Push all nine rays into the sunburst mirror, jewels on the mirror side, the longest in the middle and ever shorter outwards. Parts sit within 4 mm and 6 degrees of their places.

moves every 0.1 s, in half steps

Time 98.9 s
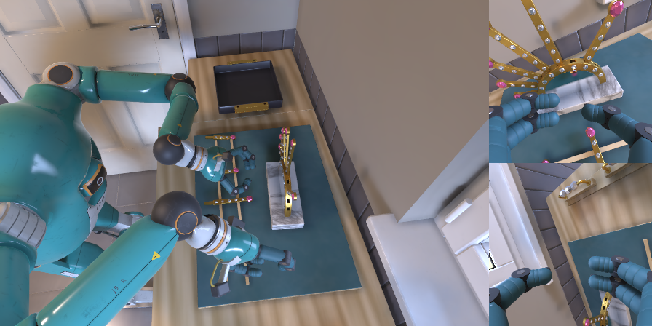C554 R513646296564577492426564519040t500471629i512528631m488528630e422613251 L503675369580560507484532407024t500521630i512480631m488480631e450658436

L475512543486488543500
L477512542486486543500e498504518
L479514542488486543500e497496522
L480516544488486543500e498484529
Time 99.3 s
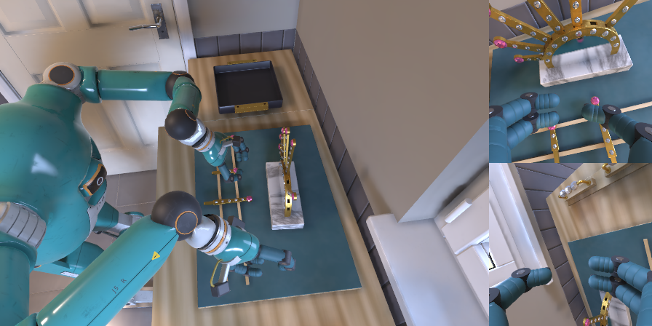C554 R513646296564577492426564519040t500471629i512528631m488528630e422613251 L497678378555583506485517403024t500521630i512480631m488480631e449660441

L480518544490484542500e498474535
L481522541490484542500e499470532
L483524540492484543500e496470531
L485526540494484543500e496472525
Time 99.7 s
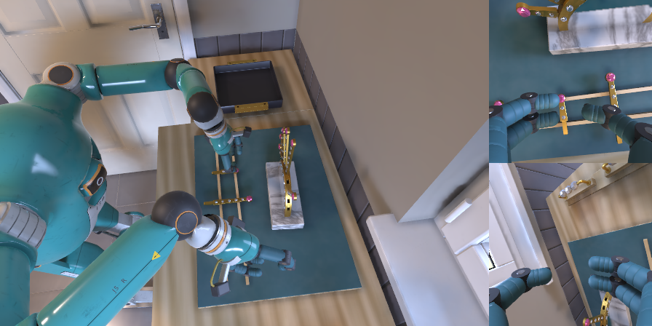C554 R513646296564577492426564519040t500471629i512528631m488528630e422613251 L492683388525597505494506400024t500521630i512480631m488480631e449654448

L486528533495484538500e497474520
L489534527496486536500e497478516
L494532519497490527500e497484510
L497530510497494516500e498490507
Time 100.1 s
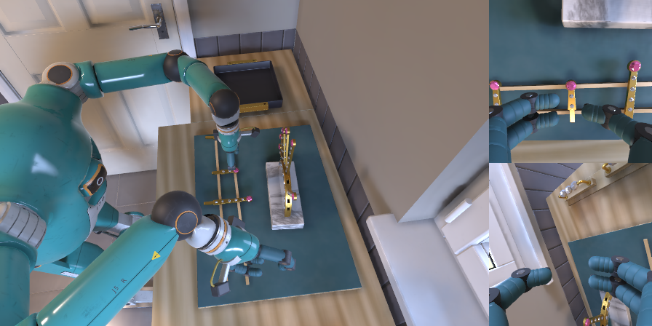C554 R513646296564577491426564519040t500471629i512528631m488528630e422613251 L489690393502600503502503400024t500521630i512480631m488480631e448649452

L497520503e499494504
hold
hold
hold
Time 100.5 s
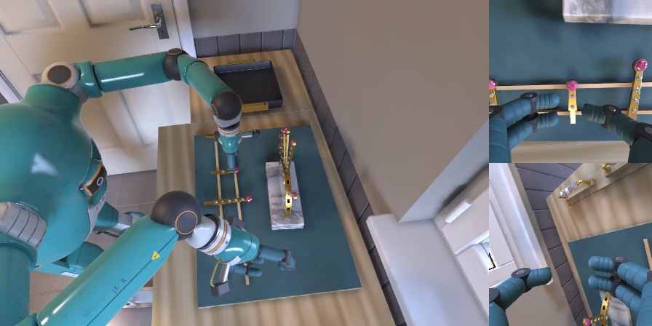C554 R513646296564577491426564519040t500471629i512528631m488528630e422613251 L489692393500600503503503400024t500521630i512480631m488480631e448648452

L500518500500502500500
L500534500
L498546501500502500500
L496548501
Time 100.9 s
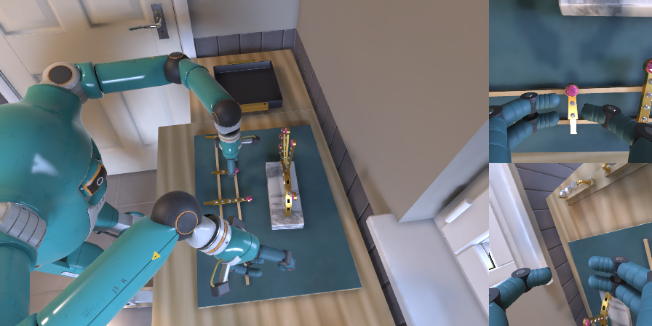C554 R513646296564577491426564519040t500471629i512528631m488528630e422613251 L489700393500600503501503400024t500521630i512480631m488480631e448652453

L498542501
L500532500
L500522500
L500514500
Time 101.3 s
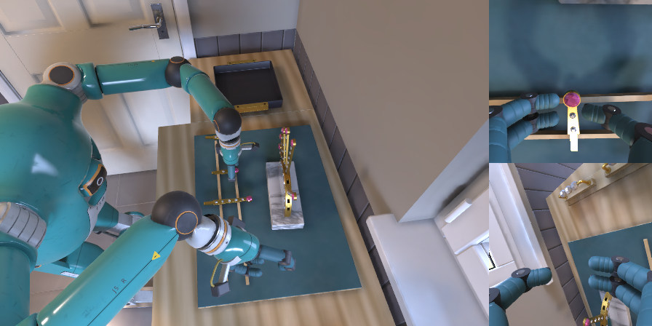C554 R513646296564577491426564519040t500471629i512528631m488528630e422613251 L489706393500600503501503400024t500521630i512480631m488480631e447656453

L499506498
L499502498
hold
Lt500494500i500505500m500505500
Lt500493500
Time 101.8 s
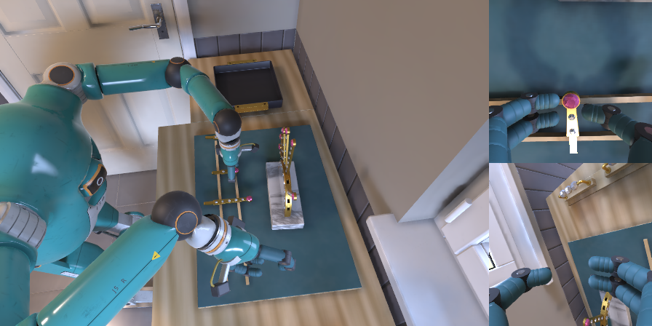C554 R513646296564577491426564519040t500471629i512528631m488528630e422613251 L489707393500600503501503400022t500520630i512481631m488481631e447656453

Li500506500m500505500
Lt500497500i500506500m500505500
Lt500502500i500501500m500505500
Li500500499m500505500
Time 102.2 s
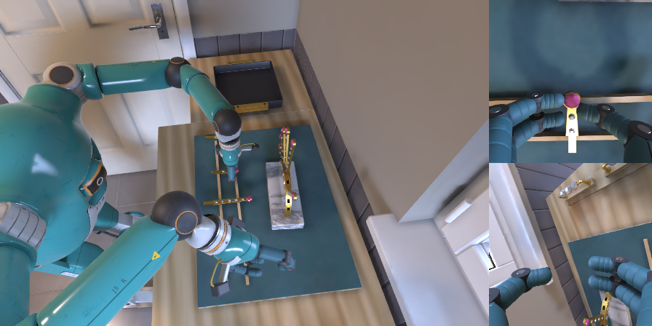C554 R513646296564577491426564519040t500471629i512528631m488528630e422613251 L489707393500600503501503400012t500516630i512485632m488487631e447656453

Lt500502499m500506500
Lm500506499
Lm500506500
Lt500496499i500503499m500501499
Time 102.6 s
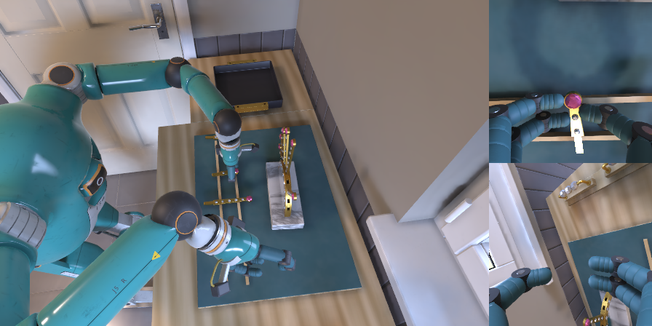C554 R513646296564577491426564519040t500471629i512528631m488528630e422613251 L489707393500600503501503400012t500518630i512485631m488493631e447656453

Lt500493497i500505498m500502498
Lt500491495i500507497m500504496
Li500506497
L500494500t500491495i500506497m500506496
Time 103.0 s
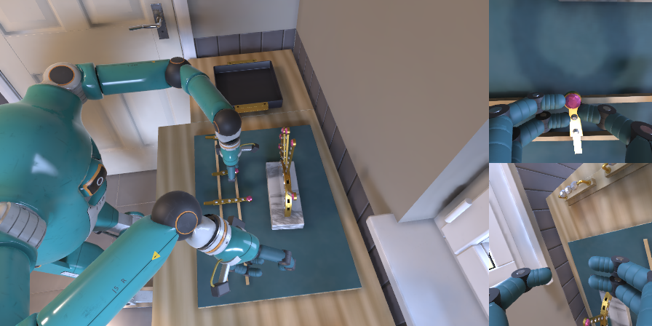C554 R513646296564577491426564519040t500471629i512528631m488528630e422613251 L489707393500600503501503400009t500516630i512486630m488493630e447656453

L500486500
L500474500i500506498m500506497
L500468500t500491495
L501478502
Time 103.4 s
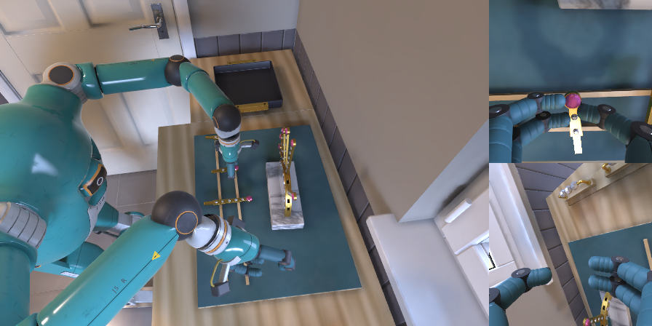C554 R513646296564577491426564519040t500471629i512528631m488528630e422613251 L489702393500600502501502400009t500516630i512486630m488493630e447654453

L501492502
hold
hold
L503478490502508493500
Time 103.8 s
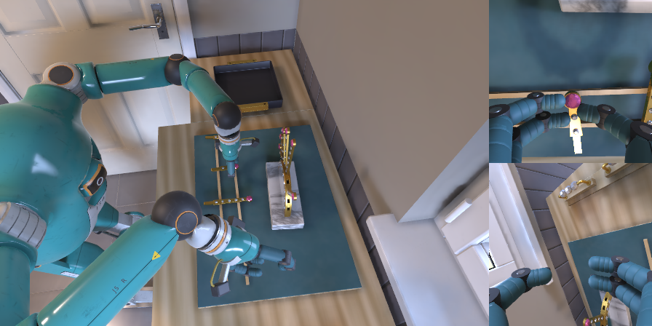C554 R513646296564577491426564519040t500471629i512528631m488528630e422613251 L489700393501600503501503400009t500516630i512486630m488493631e447653453

L506456476502518482500
L511452460502528471500
L515460448506534464500e506468481
L518470438509536461500e507470472
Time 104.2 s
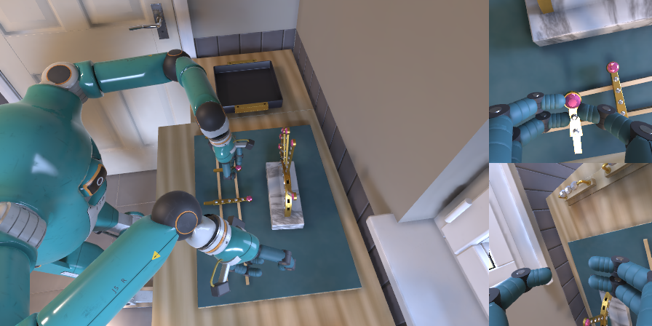C554 R513646296564577491426564519040t500471629i512528631m488528630e422613251 L492691383525597504480509402009t500516630i512486630m488493631e448647450

L522476432512538457500
L524482432515536458500
L524486432517534460500
L526490431519534459500
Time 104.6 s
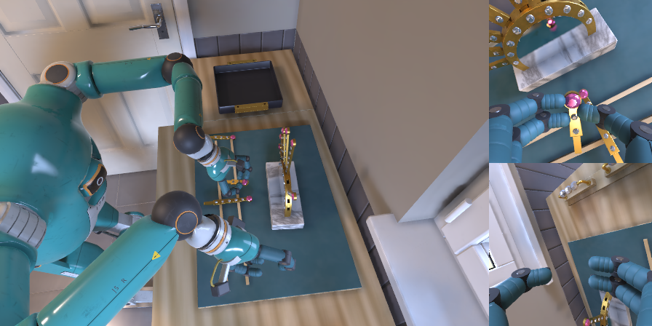C554 R513646296564577491426564519040t500471629i512528631m488528630e422613251 L498686368555584504460530413009t500516630i512486630m488493631e450643440

L528492430521532458500
L528492430526530459500e502484440
L530494432527528458500e500484434
L531496433529524457500e496492431
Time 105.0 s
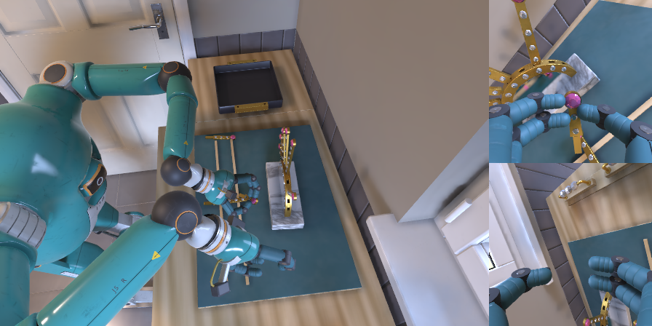C554 R513646296564577491426564519040t500471629i512528631m488528630e422613251 L506685353579561504457560432009t500516630i512486630m488493631e451641427

L534498435530522459500e493498428
L536498436532520459500e489502428
L540502439534518460500e485510423
L545502441536514459500e480518420
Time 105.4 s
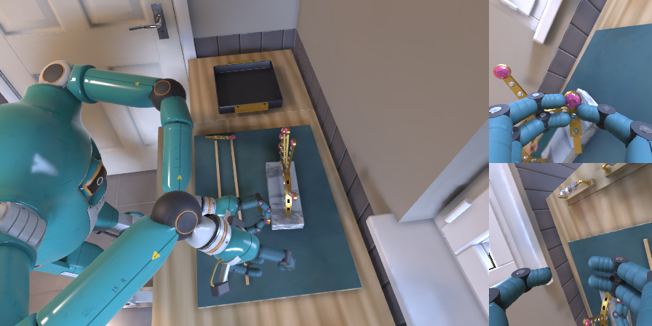C554 R513646296564577491426564519040t500471629i512528631m488528630e422613251 L515684339594533503471586457009t500516630i512486630m488493631e448641410

L549504448536512459500e477528423
L552506462533510462500e476536434
L553506476530506466500e475544443
L549508493521502475500e479538465
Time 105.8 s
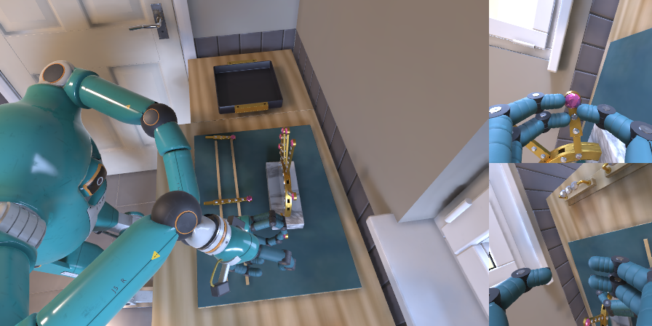C554 R513646296564577491426564519040t500471629i512528631m488528630e422613251 L526684331600505502495598481009t500516630i512486630m488493631e443649394

L542508504510502488500
L526504508
L508504504502500499500
hold
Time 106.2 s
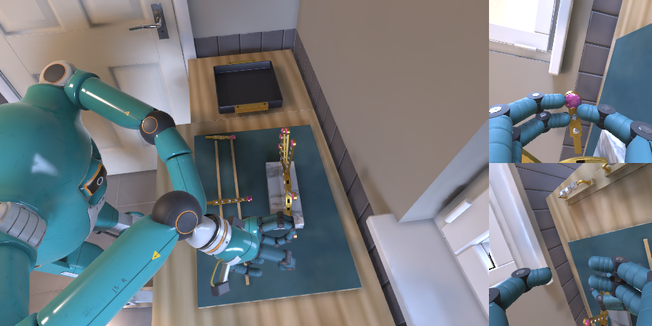C554 R513646296564577491426564519040t500471629i512528631m488528630e422613251 L530685332600502502499599485009t500516630i512486630m488493631e441653392

L501500502
hold
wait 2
L503500501
hold
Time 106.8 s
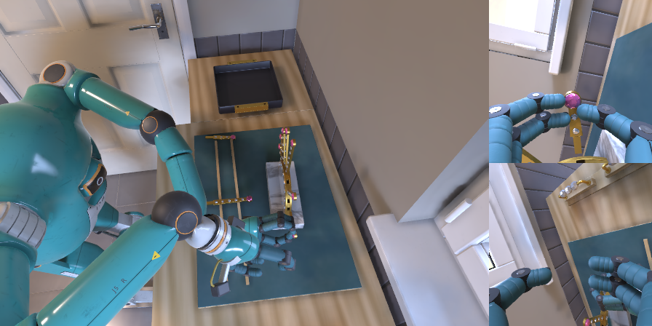C554 R513646296564577491426564519040t500471629i512528631m488528630e422613251 L531685332600502502499599485009t500516630i512486630m488493631e441653392

hold
hold
L495504504
L492506507499500498500
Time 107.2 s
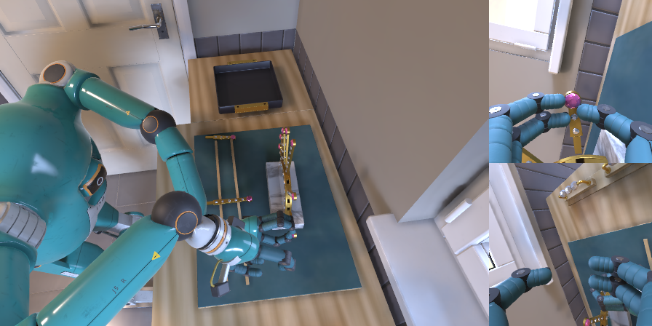C554 R513646296564577491426564519040t500471629i512528631m488528630e422613251 L530685333600501502499599485009t500516630i512486630m488493631e442653392

L495506508
L496504508
L500504511
L500504513
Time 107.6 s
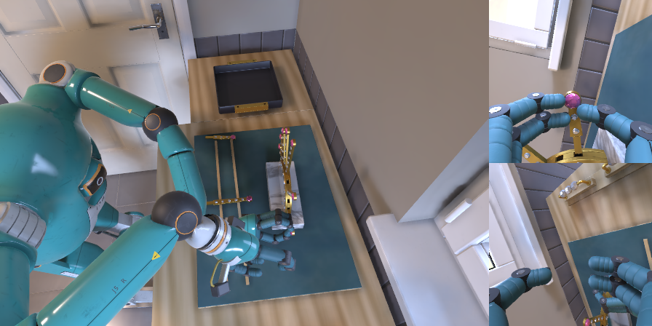C554 R513646296564577491426564519040t500471629i512528631m488528630e422613251 L530686335600501502499599484009t500516630i512486630m488493631e443653394

L500504513
L499504509
L498502507
hold
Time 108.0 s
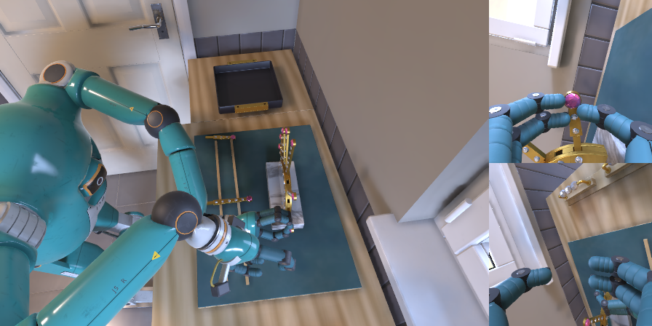C554 R513646296564577491426564519040t500471629i512528631m488528630e422613251 L529687336600501502499599485009t500516630i512486630m488493631e444652396

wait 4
L499500498
hold
hold
hold
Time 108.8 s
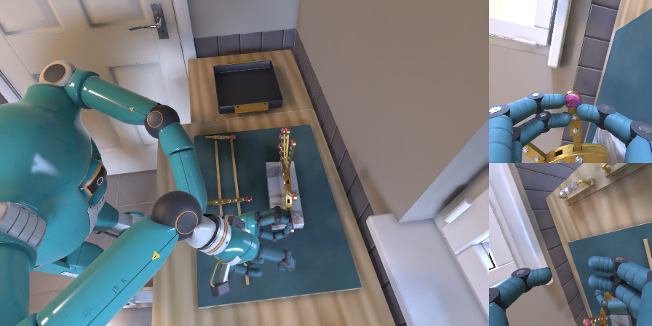C554 R513646296564577491426564519040t500471629i512528631m488528630e422613251 L529687336600501502499599485009t500516630i512486630m488493631e444652396

L498504507
L499506515t500491494i500506498
L500506519i500505499m500505498
L499506520t500493495i500504499m500504498
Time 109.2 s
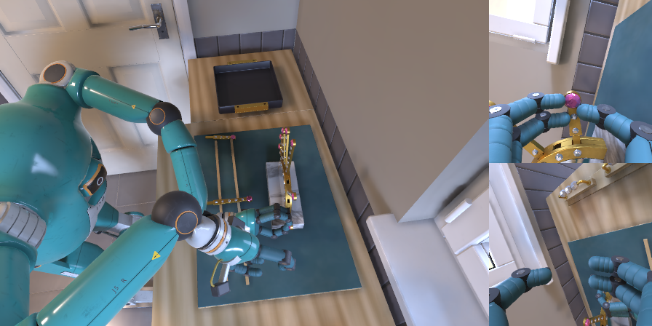C554 R513646296564577491426564519040t500471629i512528631m488528630e422613251 L529688339600501502499599485009t500516630i512486631m488493631e445652399

L500506517e505492513
L500504511t500495497i500503499m500503498
Lt500498499i500501500m500501500
Lt500501500i500499500m500499500
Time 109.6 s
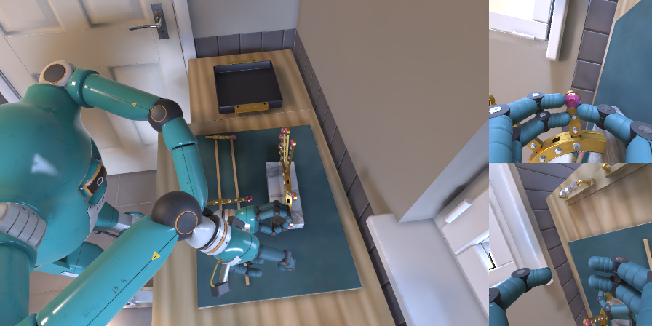C554 R513646296564577491426564519040t500471629i512528631m488528630e422613251 L529688341600501502499599485010t500516630i512486631m488492631e446651401

L501500502t500502500i500498500m500498500
Lt500504500i500496500m500496500
L500500500t500505500i500496500m500495500
Lt500502500i500499500m500492500
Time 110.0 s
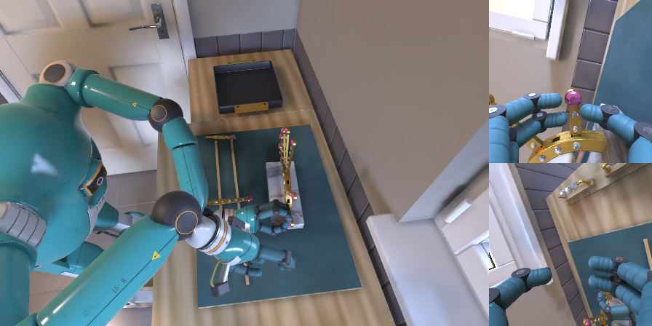C554 R513646296564577491426564519040t500471629i512528631m488528630e422613251 L529688342600501502499599485018t500520630i512482631m488488631e446651401

Lt500499500
hold
hold
L487500500
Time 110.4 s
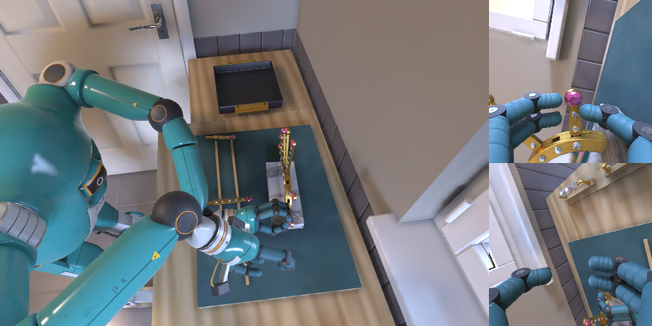C554 R513646296564577491426564519040t500471629i512528631m488528630e422613251 L529688342600501502499599485018t500519630i512483631m488483631e446651401

L473500501499500503500
L455494512491500510500
L441488526483498519500e515458548
L442484545476496528500e518452566
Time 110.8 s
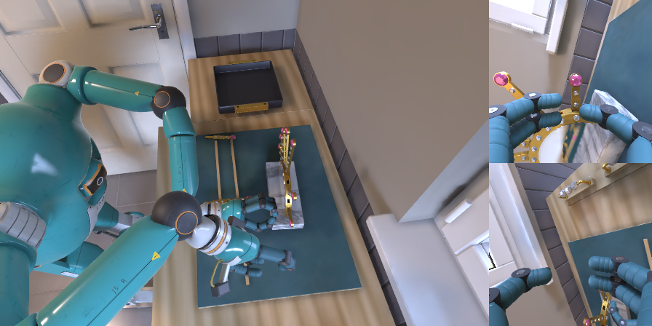C554 R513646296564577492426564519040t500471629i512528631m488528630e421613251 L518687345599511502490596476018t500518630i512483631m488483631e448646407

L445486560470494534500e517458583
L451490569467490538500e513468593
L456490573467488538500e507476595
L460492576469486537500e501480596
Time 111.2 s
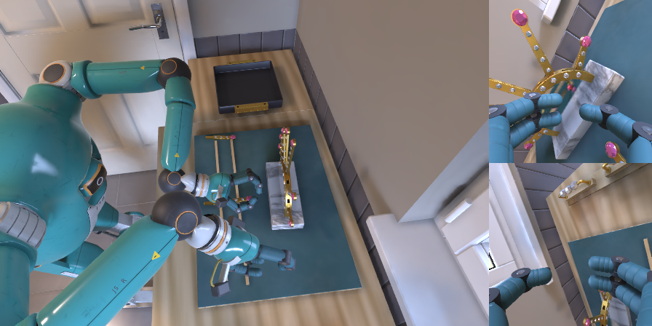C554 R513646296564577492425564519040t500471629i512528631m488528630e422613251 L507685361592538503467581452018t500518630i512483631m488483631e451638427

L460496578471484536500e495486591
L465494579471482536500e488488591
L465498581471480538500e484496591
L467496580473478537500e479494588
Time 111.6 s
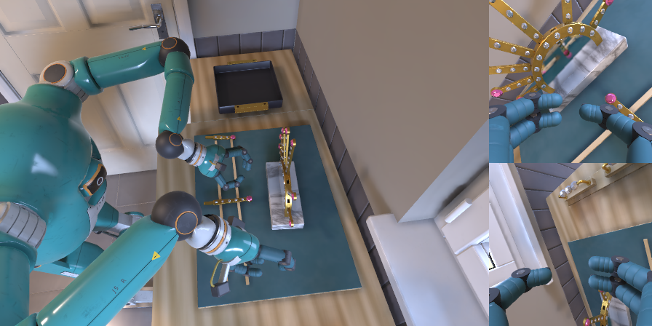C554 R513646296564577492426564519040t500471629i512528631m488528630e422613251 L499685378578563503456557431018t500518630i512483631m488483631e448636448

L469498579475478537500e474494582
L471498579477476536500e470492577
L472500580479474537500
L472502580481472537500
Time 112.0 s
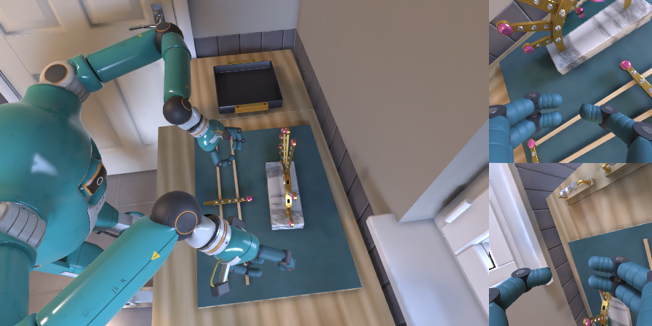C554 R513646296564577492426564519040t500471629i512528631m488528630e421613251 L492685396557582503458532415018t500518630i512483631m488483631e442634465

L474504580484470538500
L475506579486470537500
L475508579486468537500
L475510577488466538500e470498541
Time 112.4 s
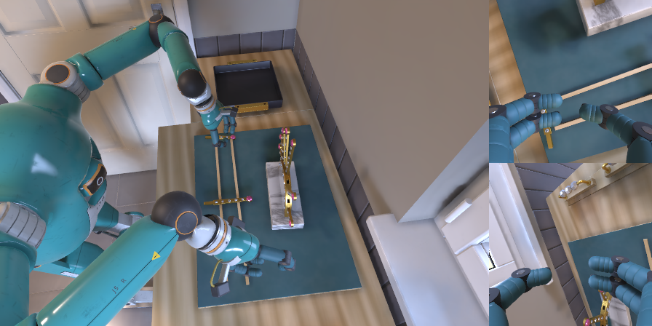C554 R513646296564577492426564519040t500471629i512528631m488528630e421613251 L485687414531595503474511404018t500518630i512483631m488483631e434635478

L477512572492466537500e474496533
L481516564493470534500
L486522554496472531500
L490530538498478524500
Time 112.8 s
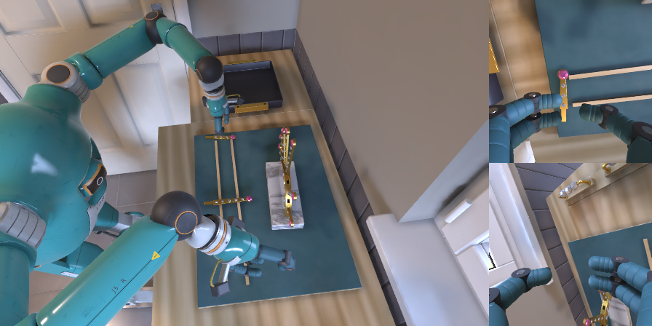C554 R513646296564577491426564519040t500471629i512528631m488528630e421613251 L480691427505600502495503400018t500518630i512483631m488483631e430636483

L493528522499486515500
L497518510501494508500
L499506503
hold
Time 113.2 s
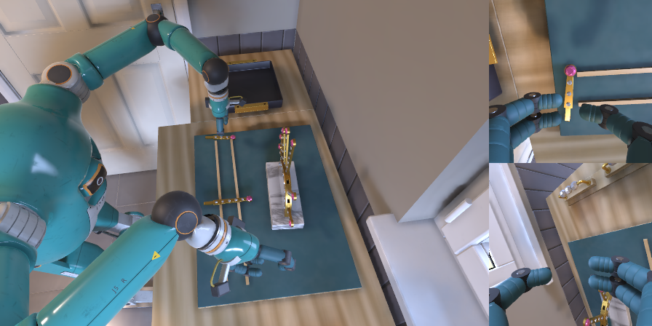C554 R513646296564577491426564519040t500471629i512528631m488528630e422613251 L480694429500600502499502400018t500518630i512483631m488483631e430638483

hold
L503516501
L503532503
L503544503
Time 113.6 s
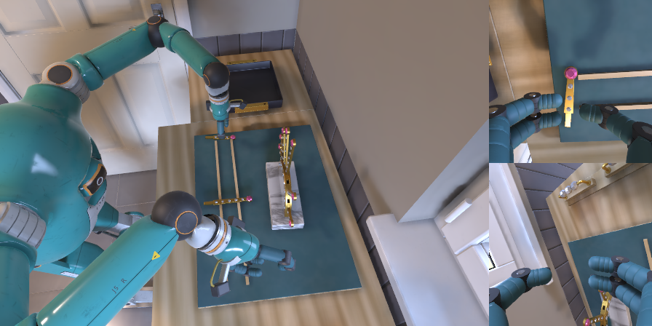C554 R513646296564577491426564519040t500471629i512528631m488528630e422613251 L480699429500600503499503400018t500518630i512483631m488483631e430640483

L503548503
L501542502500502500500
L501532502
L500520500
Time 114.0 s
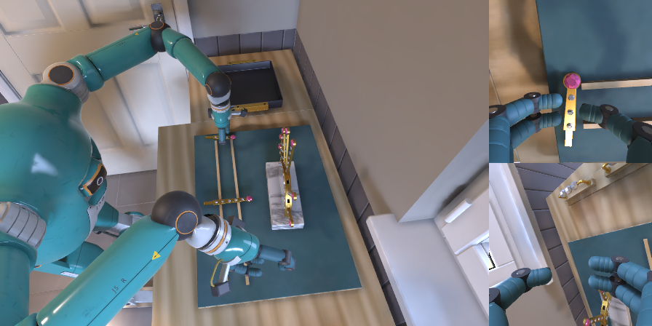C554 R513646296564577491426564519040t500471629i512528631m488528630e422613251 L480707430500600503498503400018t500518630i512483631m488483631e430644484

L500514500
L500508500
hold
hold
Lt500495500i500505500m500505500
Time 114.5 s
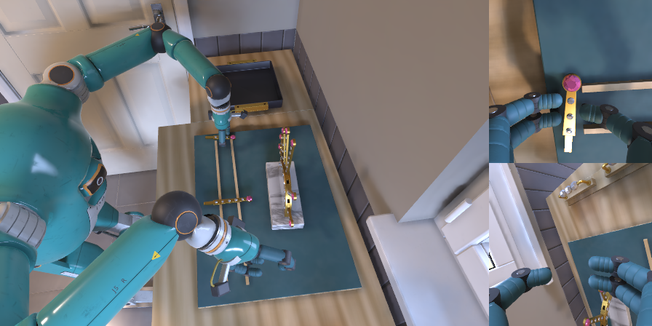C554 R513646296564577491426564519040t500471629i512528631m488528630e422613251 L480709430500600503498503400018t500518630i512483631m488483631e430645484

Lt500494500
Li500506499m500506499
Lt500496499i500506499m500506499
Lt500502500i500503500m500501500
Lt500499498i500502499m500502499
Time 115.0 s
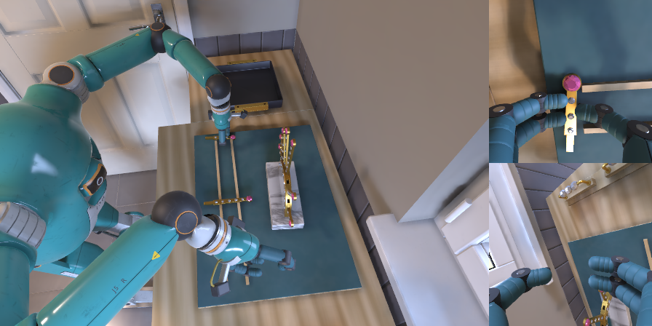C554 R513646296564577491426564519040t500471629i512528631m488528630e422613251 L480708430500600503498503400008t500514630i512489631m488488631e430645484

L500500500t500497497m500502498
L500494500t500496498i500502499m500503499
L500486500i500502499
L500474500m500503499e498480501
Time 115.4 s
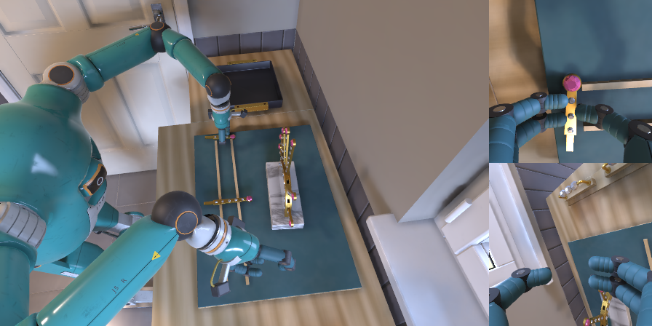C554 R513646296564577491426564519040t500471629i512528631m488528630e422613251 L480707430500600503498503400007t500513629i512489631m488489631e430644484

L500468500t500496498i500504498m500504498
L500478500t500495498
Lm500505498
Lt500494497i500505498
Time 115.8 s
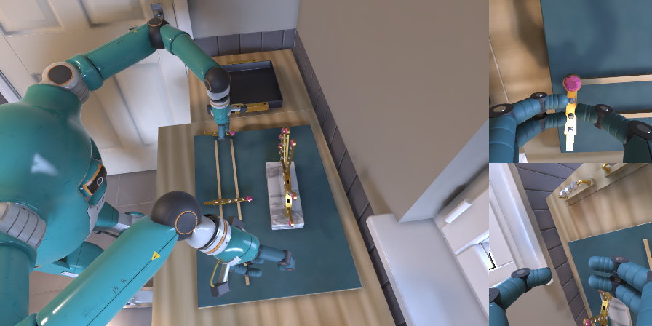C554 R513646296564577491426564519040t500471629i512528631m488528630e422613251 L480702430500600503498503400007t500513630i512489631m488489631e430641484

hold
L501496497499500498500t500492496i500506497m500506497
L503476486501504491500
L507456472503510484500t500491495i500507496m500507496
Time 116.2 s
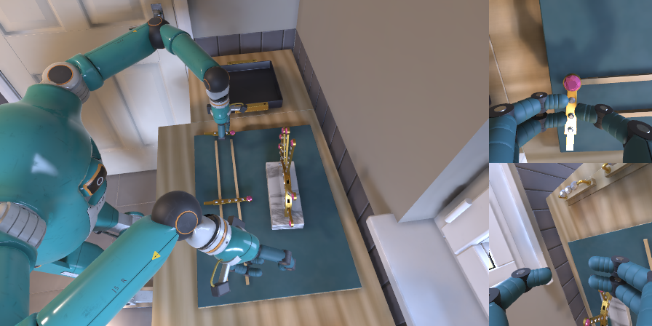C554 R513646296564577491426564519040t500471629i512528631m488528630e422613251 L481700429503600503497503400007t500513630i512490631m488489631e430640484

L514448450503516473500
L518452432505520466500
L522458420506522464500
L526466414508522463500
